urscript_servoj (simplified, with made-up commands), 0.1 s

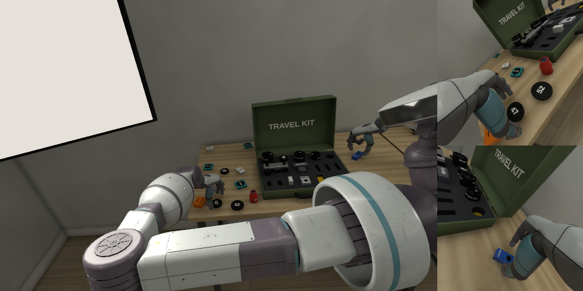R joints 89 66 -58 110 70 -58 13, 738 -305 851, 0 1 -100, 88 48 1, 30, tips 21 23 153, 21 93 155, 8 54 93. L joints 63 95 -44 115 96 -37 -14, 604 475 844, 3 -2 -100, -85 52 -3, 77, tips 22 -10 153, 34 -107 155, 9 -107 155. Torso joints 347. Base. Camera -223 477 1601, 86 -6 -51, -15 -98 -14
right: servoj([1.5520, 1.1476, -1.0086, 1.9132, 1.2286, -1.0145, 0.2227])
right: rq_move(190)
right: set_thumb([0.021, 0.023, 0.153])
right: set_index([0.021, 0.093, 0.155])
right: set_middle([0.008, 0.054, 0.093])
left: servoj([1.0990, 1.6512, -0.7754, 2.0139, 1.6829, -0.6465, -0.2451])
left: rq_move(90)
left: set_thumb([0.022, -0.010, 0.153])
left: set_index([0.034, -0.107, 0.155])
left: set_middle([0.009, -0.107, 0.155])
set_torso([0.347])
set_base([0.000, 0.000, 0.0000])

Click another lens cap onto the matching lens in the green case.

right: servoj([1.5337, 1.1475, -1.0126, 1.9053, 1.2298, -0.9925, 0.1992])
right: rq_move(206)
right: set_thumb([0.021, 0.027, 0.153])
right: set_index([0.022, 0.087, 0.155])
right: set_middle([0.008, 0.055, 0.092])
left: set_index([0.034, -0.106, 0.155])
